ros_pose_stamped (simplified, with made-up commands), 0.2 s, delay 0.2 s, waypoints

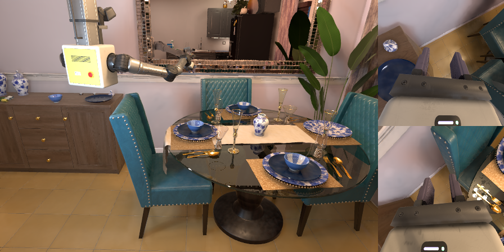R 755 -497 317, 69 -16 -71, -23 -97 0, 35. L 580 175 297, 67 -24 -71, -33 -94 1, 47. Base. Camera -1361 -1194 680, 87 30 -39, 33 -95 1
right_pose: {position: {x: 0.7549, y: -0.4973, z: 0.3172}, orientation: {x: 0.918, y: -0.108, z: 0.380, w: 0.042}}
right_gripper: {position: 0.0350}
left_pose: {position: {x: 0.5804, y: 0.1752, z: 0.2969}, orientation: {x: 0.912, y: -0.153, z: 0.376, w: 0.066}}
left_gripper: {position: 0.0470}
base: {forward: 0.0000, left: 0.0000, turn_left: 0.000}

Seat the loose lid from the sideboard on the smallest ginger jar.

right_pose: {position: {x: 0.7543, y: -0.4989, z: 0.3184}, orientation: {x: 0.917, y: -0.114, z: 0.380, w: 0.040}}
left_pose: {position: {x: 0.5804, y: 0.1741, z: 0.2963}, orientation: {x: 0.911, y: -0.157, z: 0.376, w: 0.067}}
base: {forward: -0.0089, left: 0.0286, turn_left: 0.068}
